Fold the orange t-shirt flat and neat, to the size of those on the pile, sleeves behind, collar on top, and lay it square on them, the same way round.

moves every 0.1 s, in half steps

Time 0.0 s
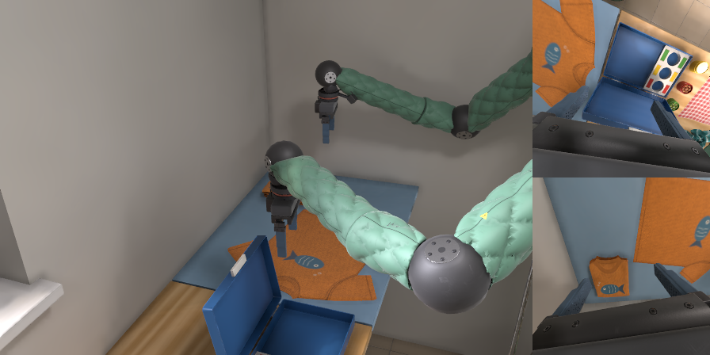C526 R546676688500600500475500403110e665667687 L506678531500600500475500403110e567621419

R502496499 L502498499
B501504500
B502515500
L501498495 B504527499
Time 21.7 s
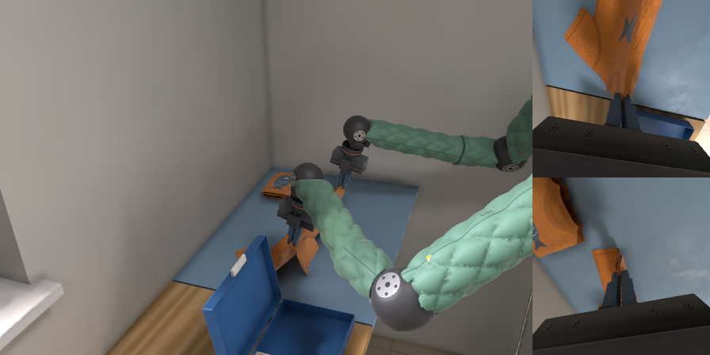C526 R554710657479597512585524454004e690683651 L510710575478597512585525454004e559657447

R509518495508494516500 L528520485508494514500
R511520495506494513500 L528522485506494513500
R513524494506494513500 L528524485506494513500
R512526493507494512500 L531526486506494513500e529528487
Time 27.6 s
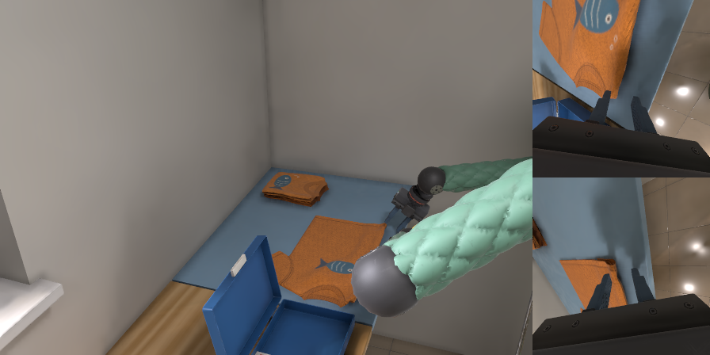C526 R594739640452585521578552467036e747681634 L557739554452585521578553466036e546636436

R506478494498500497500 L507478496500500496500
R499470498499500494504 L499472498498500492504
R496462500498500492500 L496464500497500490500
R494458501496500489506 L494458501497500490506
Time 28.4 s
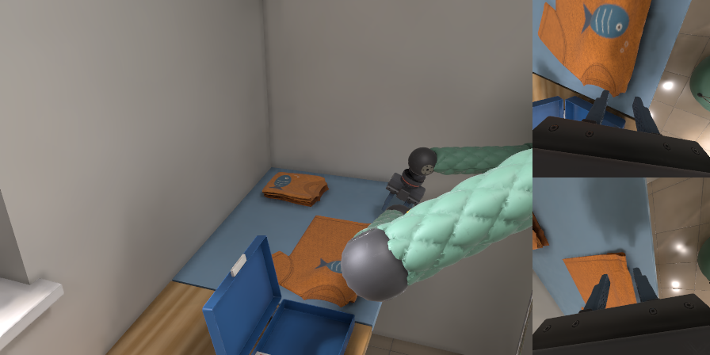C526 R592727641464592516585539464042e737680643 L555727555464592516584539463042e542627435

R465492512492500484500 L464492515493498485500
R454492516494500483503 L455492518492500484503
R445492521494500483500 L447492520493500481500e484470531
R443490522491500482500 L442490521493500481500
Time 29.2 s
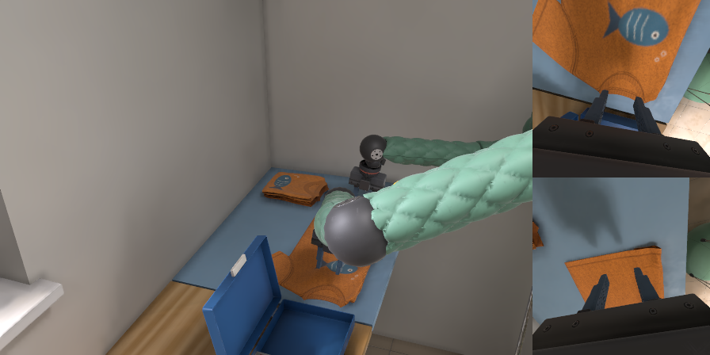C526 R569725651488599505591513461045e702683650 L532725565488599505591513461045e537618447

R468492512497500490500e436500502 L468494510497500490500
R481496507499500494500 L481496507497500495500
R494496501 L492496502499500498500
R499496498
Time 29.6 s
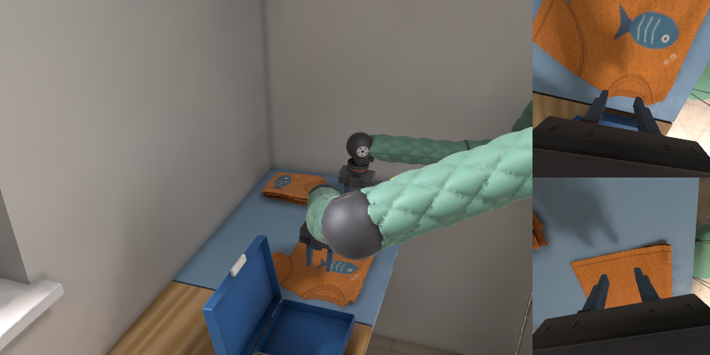C526 R564725653494600503592507461045e694683651 L527725567493600503592507461045e537617450

hold
hold
R494502501499500498503 L494502501
R487506506 L486508504499500498503
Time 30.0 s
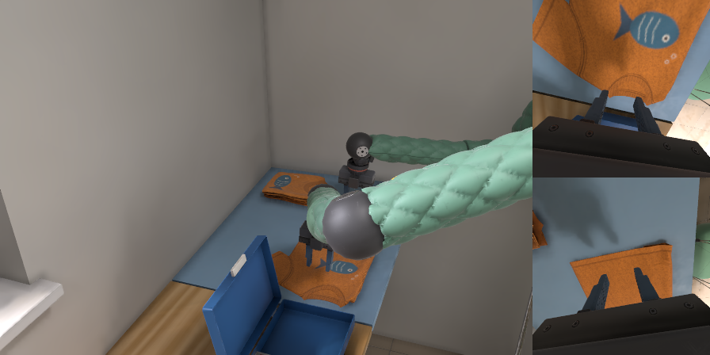C526 R563725653494600503592507461045e693683651 L526725568493600503592507461045e537617451

R475512508498500497500 L476514507498500497500
R465518512499500494500 L467518511497500495500
R462522514499500494500 L463522513499500494500
R463524513498500497500 L465526512499500494500
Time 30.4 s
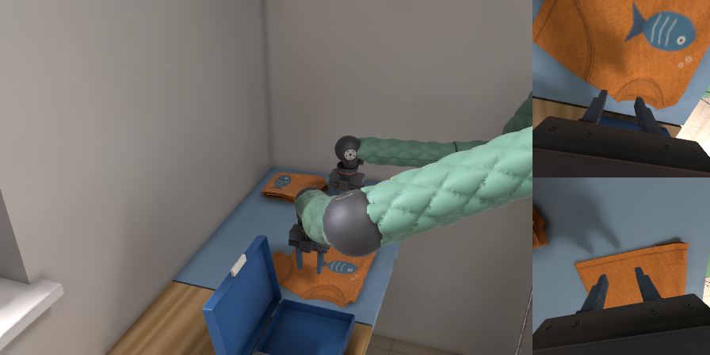C526 R556730656498600501592502461048e684682650 L520729570497600501592503461048e537620456

R470522511498500497500 L470526509
R477522509501500497503 L479522508499500498500
R484524505 L486524504
R491526501500500500500 L491526501
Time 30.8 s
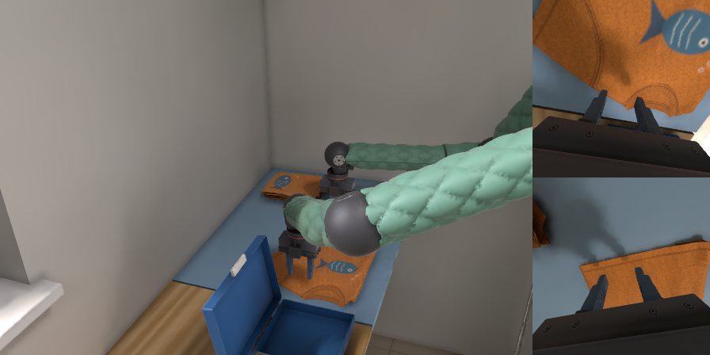C526 R550736659500600501592500461051e678682649 L514736573500600500592500461048e539624461

R494524501 L494526501
R494526501 L494526501
R496524500 L496526500
R499520498 L498522497
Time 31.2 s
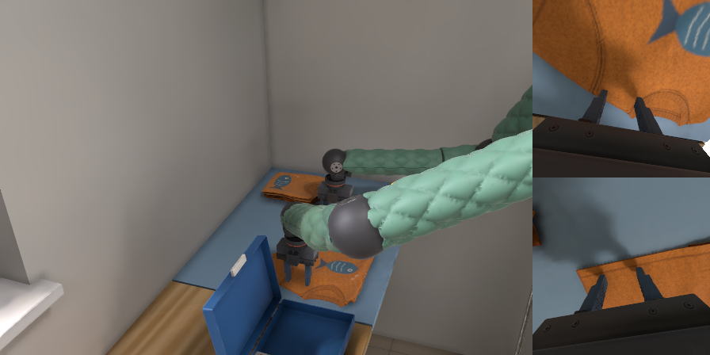C526 R549742660500600500592500461051e676683648 L512742573500600500592500461048e541627464

R501514497 L501516497
R502510499 L502510499
R502506499e483506487 L502504499
R503504498500500500497 L502502499
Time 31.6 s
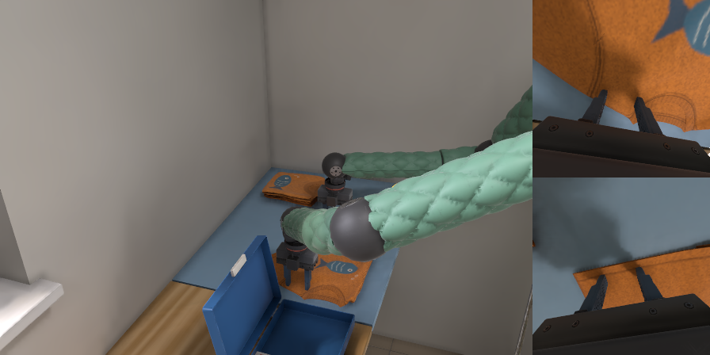C526 R549745660500600500592500461051e675684647 L512745573500600500592500461048e542629465

hold
L502502499
hold
hold
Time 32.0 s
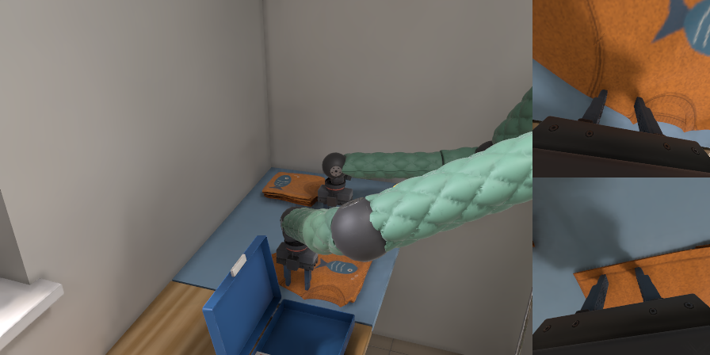C526 R549745660500600500592500461048e675684646 L512745573500600500592500461048e542629466

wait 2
R502504496500500500497 L504502495500500500497
R504504495500500500504 L504502495500500500504
R507504496 L507502496
R507504496500500500490 L507502496500500500496
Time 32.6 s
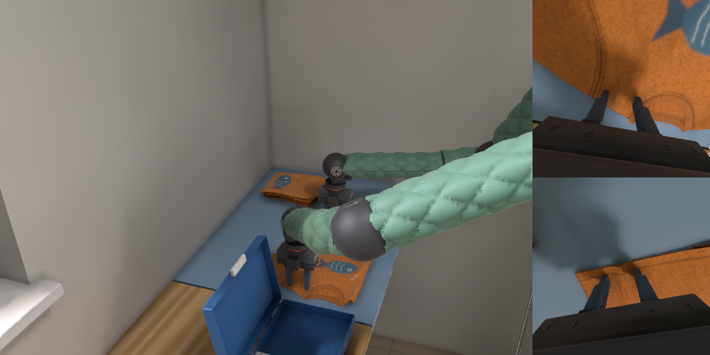C526 R549745659500600500592500461037e676684646 L513745573500600500592500461039e542629466

R507504496 L506502494
R509504495500500500497 L506502494501500502496
L509502495
R507504496500500500497 L509502495500500500496
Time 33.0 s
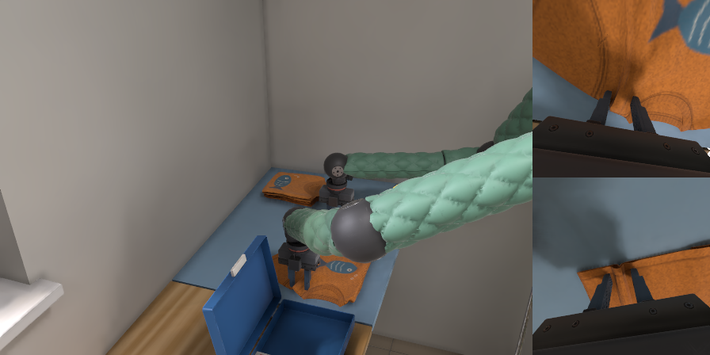C526 R550745659500600500592500461031e677684646 L514745573499600500592501461031e542629465

R509504495
R509504495500500500497 L504502495500500500497
R509504495 L506502494
R506504494500500500496 L507502496500500500496
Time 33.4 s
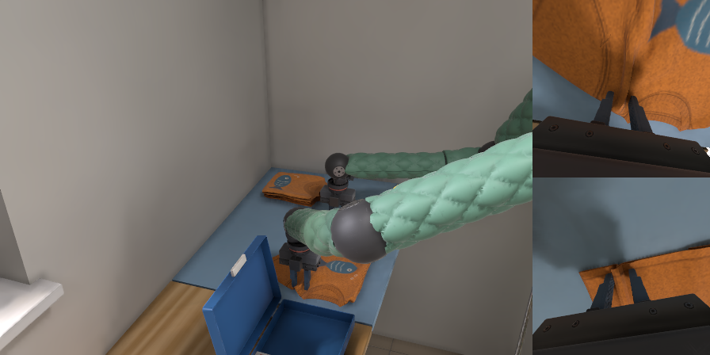C526 R551745659499600500592501461024e678684646 L514745572500600500592500461024e542629464

R508504493 L509502495
R509504495500500500496 L506502494500500500497
L506502494
R507504496500500500497 L506502494500500500496
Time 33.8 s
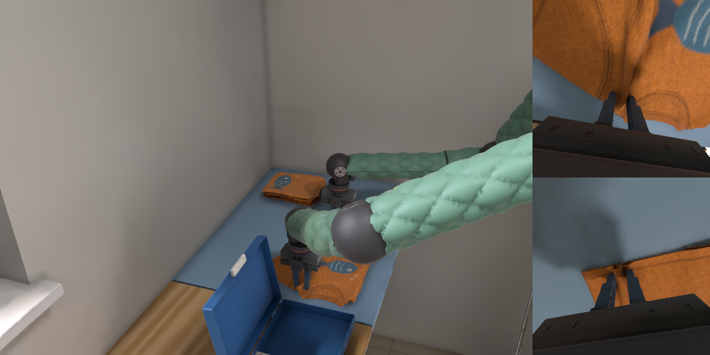C526 R552745658499600500592501461017e678684646 L515745572500600500592500461017e542629464

R509504495 L507502496
R509504495499500498495 L507502496500500500496
L508502493
R507504496500500500494 L506502494500500500494
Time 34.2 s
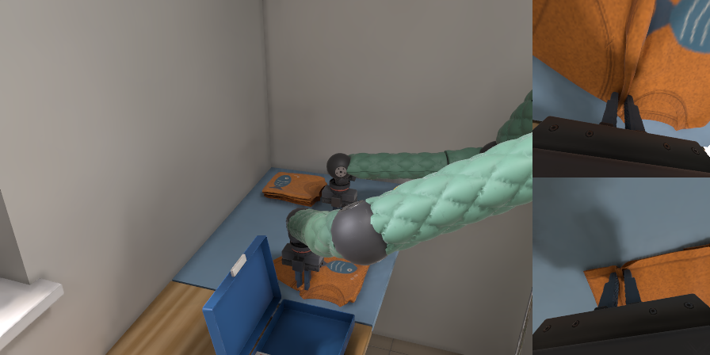C526 R552745658500600500592500461004e679685646 L516745572500600500592500460005e542629463

R510504494500500500494 L508502493500500500494
R513504494 L509502492
hold
L504502495
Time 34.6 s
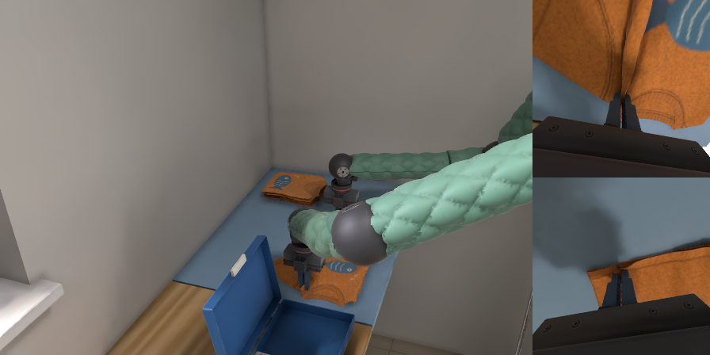C526 R554745657499600500592501461004e681685647 L517745571500600500592500461005e542629462

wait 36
R505498497 L504498495
R507492496 L504492495
R507484496 L505482497
R508474498 L507472496
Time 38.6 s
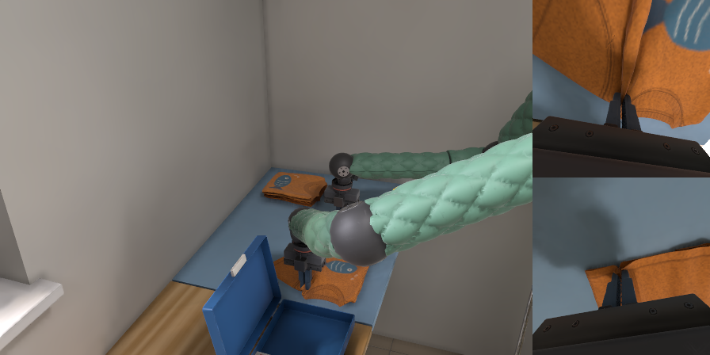C526 R554744657500600500592500461004e681685647 L518744571500600500592500460005e541628461

R510468497 L509468495
R510466494 L512466493
R514464492 L514466492
R517462490 L515464491499500498500
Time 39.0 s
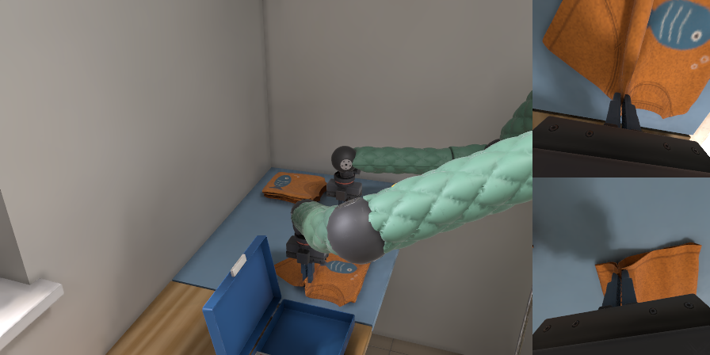C526 R556737656500600500592500461004e684684649 L520737570500600500592500460005e539625458

R522460489501500497500 L522460489498500497500
R526458489 L528456488497500495500
R529456487499500498500 L531458486499500494500
R531458486e507500500 L530460484499500494500e494482494
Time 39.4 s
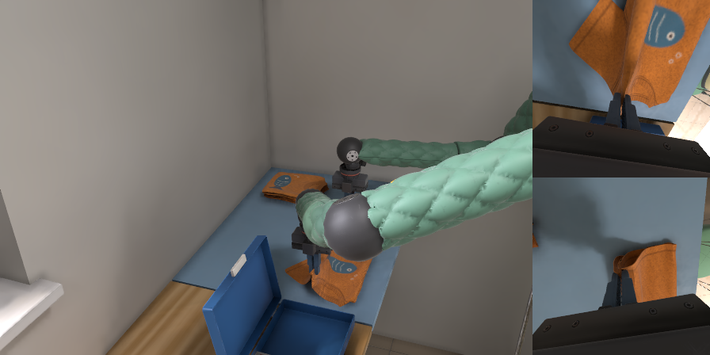C526 R561729654501600500592499461004e688682651 L525729568503600499592497460005e538620454

R531460486498500497500 L531460486496500493500
R533462485 L531460486496500493500
R533464485500500496500 L535466484497500490500
R535466484499500494500 L535466484496500489500
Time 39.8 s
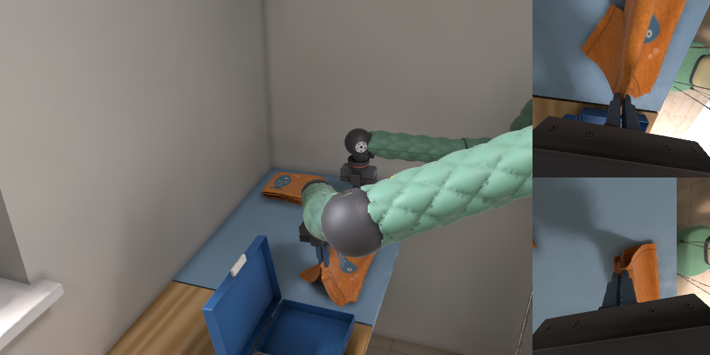C526 R568721651503600499592497461004e693682652 L532721565508600496591491461005e536616450

R533466485e505484520 L533468485496500489500
R533468485497500495500e508470540 L533468485495500489500
R536470485497500495500e506462548 L533470485495500489500
R536474485499500494500e505460546 L536472485494500487500
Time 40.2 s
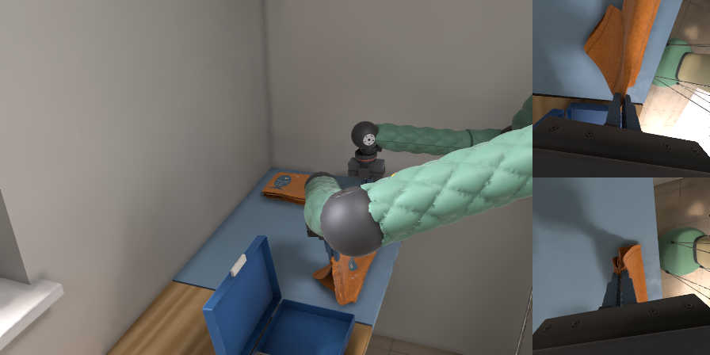C526 R575714648507600497592493461004e697676660 L539714562517598493590482461005e536614448

R535474484499500494500e503456547 L536474483494500487500
R535472484497500495500e502456546 L534474482494500487500
R533474485497500495500e501456544 L532476483494500487500
R529478487497500495500e497456542 L529478487494500487500
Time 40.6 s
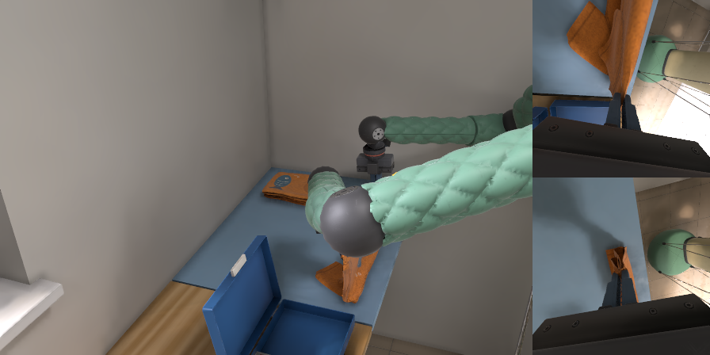C526 R583709645511599496592489461004e701665670 L546709559526596489588472462005e535613446

R520484490e494466532 L522484489497500490500
R515488493499500498500e490476522 L515490493499500494500
R500500500500500500500 L498500501501500502500
hold
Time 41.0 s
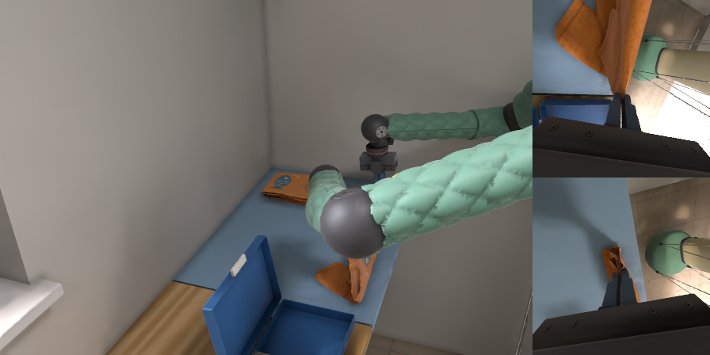C526 R584708644512599496591488461004e702662673 L548708558530595487587468463005e535613445

hold
R501496497
hold
hold
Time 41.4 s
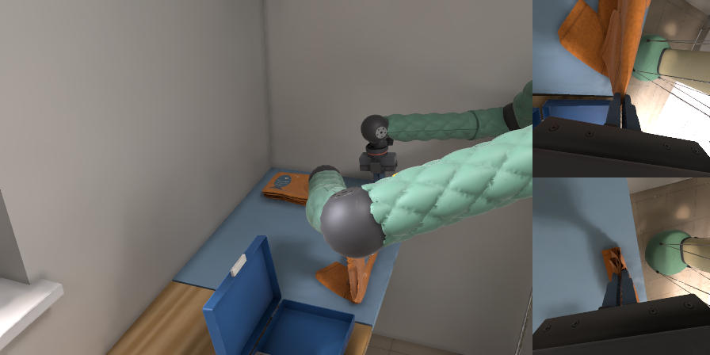C526 R584708644512599495591488461004e702662673 L548708558529595487587468463005e535613446

hold
hold
hold
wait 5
R503496501 L503496501 B500501500
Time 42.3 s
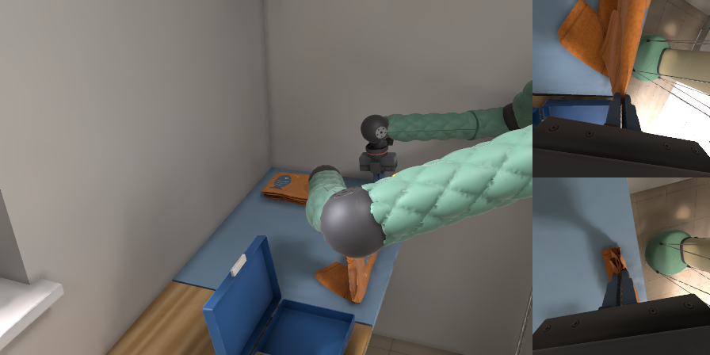C526 R584708644511599495591488461004e702662673 L548708558529595487587468463005e535613445

R507496503 L505496504 B501503500
R508496505 L508498505 B502504500
R509496506 L508498505 B502505500
R511496510 L510498508 B503507500
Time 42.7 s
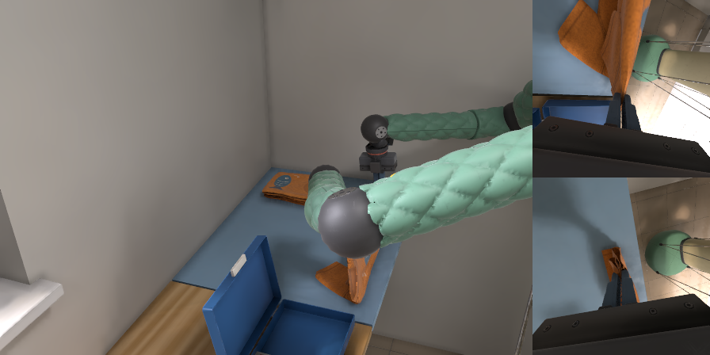C526 R584708644511599495591488461004e702661672 L548708558529595487587468463005e534613445

R513496513 L512496512 B503508500
R514496515 L513496513 B504510500
R515498517 L515498517 B504511500
R515496517 L515498517 B504511500
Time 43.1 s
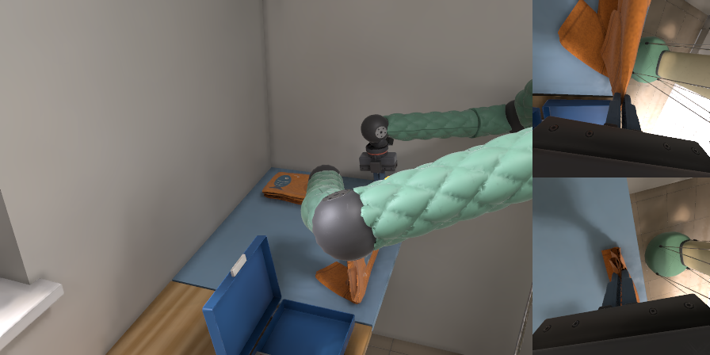C526 R584708644512599495591488461004e702659671 L548708558529595487587468463005e532614445

R517496520 L517498520 B505513501
R518496522 L518496522 B505514500
R519498524 L518496522 B506514500
R521496523 L519496524 B506514500
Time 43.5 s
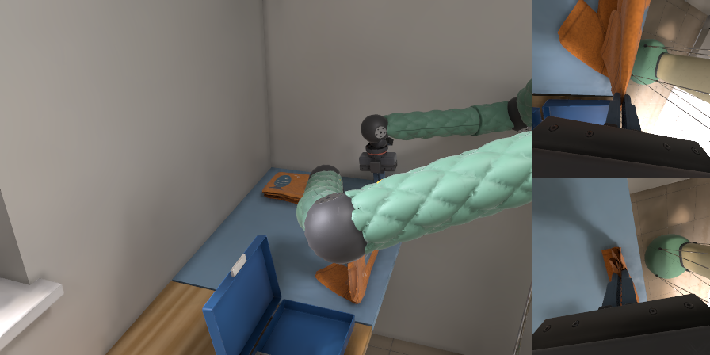C526 R584708644511599495591488461004e703655668 L548708558529595487587468463005e528615445

R519496524 L519498524 B506515500
R519496524 L521498523 B506515500
R521498523 L521496523 B506515501
R522496524 L519496524 B505515501
